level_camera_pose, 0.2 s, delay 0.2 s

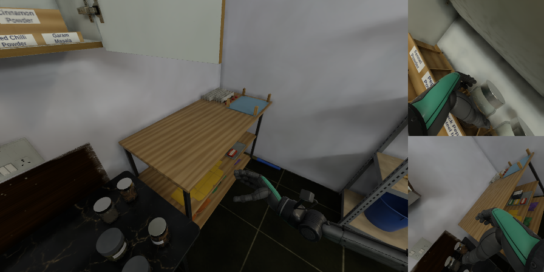R 115 450 330, -97 16 17, 18 -1 98, 91, tips 15 -6 124, 21 99 125, 4 100 125, -12 100 122, -28 99 105. L -814 -92 342, -37 9 93, 93 3 36, 93, tips 15 8 124, 21 -101 126, 4 -100 126, -13 -101 122, -27 -99 105. Base. Head 0 36. Camera 1468, 0 59 81, 100 0 0
R529613333403516517518499598091t500500500i500500500m500500500r500500500l500500500 L297477336463509593593503536093t500500500i500500500m500500500r500500500l500500500 B500500500 E500500

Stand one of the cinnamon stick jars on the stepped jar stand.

R529613332403516518518499598091r500499500l500500501 L310477318464509593593503536092t500499500i500501500l500499500
